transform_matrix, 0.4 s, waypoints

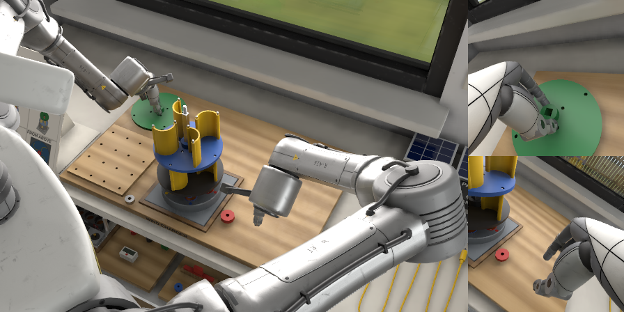R 539 104 139, -10 15 -98, 83 56 0, 23, tips 14 24 134, 16 78 136, 7 46 80, -11 43 71. L 593 635 42, 18 -10 -98, -43 -90 1, 13, tips 15 -30 134, 16 -70 135, 7 -49 68, -11 -47 60. Camera 39 -471 1086, 42 56 -72, 80 -60 0
right matrix: -0.552 0.828 -0.096 0.539 0.815 0.560 0.147 0.104 0.176 0.003 -0.984 0.139; gripper: 0.023; thumb: 0.014 0.024 0.134; index: 0.016 0.078 0.136; middle: 0.007 0.046 0.080; ring: -0.011 0.043 0.071
left matrix: 0.885 -0.428 0.184 0.593 -0.417 -0.904 -0.095 0.635 0.207 0.008 -0.978 0.042; gripper: 0.013; thumb: 0.015 -0.030 0.134; index: 0.016 -0.070 0.135; middle: 0.007 -0.049 0.068; ring: -0.011 -0.047 0.060

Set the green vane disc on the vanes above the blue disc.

right matrix: -0.552 0.828 -0.096 0.539 0.815 0.560 0.148 0.104 0.176 0.003 -0.984 0.139; gripper: 0.022; thumb: 0.014 0.023 0.134; middle: 0.007 0.047 0.080
left matrix: 0.834 -0.522 0.177 0.597 -0.509 -0.853 -0.112 0.625 0.210 0.003 -0.978 0.090; gripper: 0.000; thumb: 0.017 -0.053 0.127; index: 0.019 -0.050 0.127
